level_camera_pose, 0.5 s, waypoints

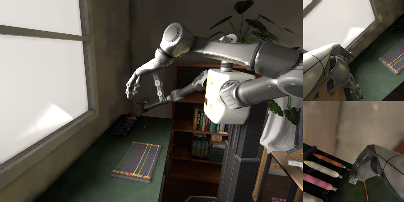R -94 697 1773, -25 97 5, 21 1 98, 0, tips 18 43 123, 20 58 123, 7 48 70, -11 46 62. L -12 170 629, 0 100 0, 93 0 -37, 104, tips 9 10 133, 25 -112 135, 6 -113 135, -11 -113 131. Base. Camera 718, 1 29 96, 100 -2 0
R477674693475597505521501598000t500500500i500500500m500500500r500500500 L497542407500600500593500463104t500500500i500500500m500500500r500500500 B500500500

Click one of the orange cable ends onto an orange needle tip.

R475674694t500506498i501495498m500500499
